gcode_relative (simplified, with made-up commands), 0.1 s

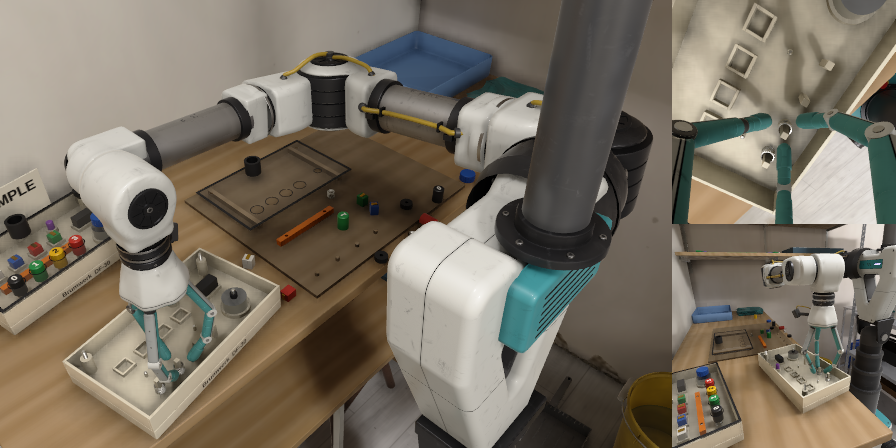R 380 176 46, 0 0 -100, -97 -22 0, 28, tips 0 -21 200, 17 10 200, -18 10 199. Base. Camera -127 376 711, 54 -55 -64, -71 -70 0

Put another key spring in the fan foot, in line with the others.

G91 G1 X5.6 Y-15.0 Z9.8 A-0.1 B-0.2 C1.5 S28.1
